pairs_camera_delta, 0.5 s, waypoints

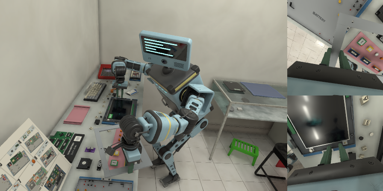R -185 3 1424, -8 88 48, -100 -8 -1, 23. L -61 297 762, -8 88 48, -36 -47 81, 26. Base. Camera 742, 9 -87 -48

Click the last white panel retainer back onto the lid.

R: position x=-111 y=-6 z=-3 rotation rx=-0.1 ry=-0.2 rz=+0.3 | L: position x=+0 y=+0 z=+0 rotation rx=+0.1 ry=+0.0 rz=+0.0 grip=-26 | base forward=+0 left=+0 turn_left=+0.0
